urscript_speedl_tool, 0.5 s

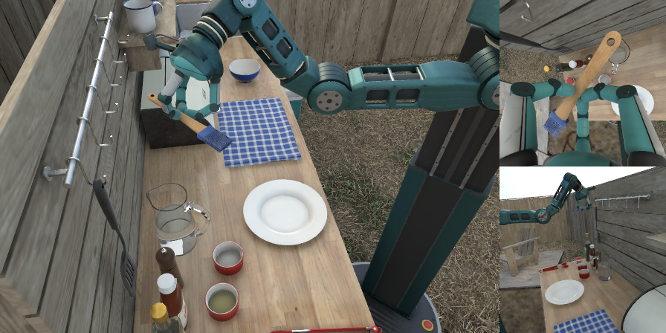R -133 460 604, -31 91 -27, 54 41 74, 8, tips 0 -23 137, 6 3 136, -7 4 135. Camera 996, 0 70 71, 100 1 0

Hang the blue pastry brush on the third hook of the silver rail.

speedl(in_tool([0.075, -0.067, 0.016, 0.03, 0.08, 0.09]), a=5)
rq_move(255)
set_thumb([0.000, 0.000, 0.000])
set_index([0.000, 0.000, 0.000])
set_middle([0.000, 0.000, 0.000])
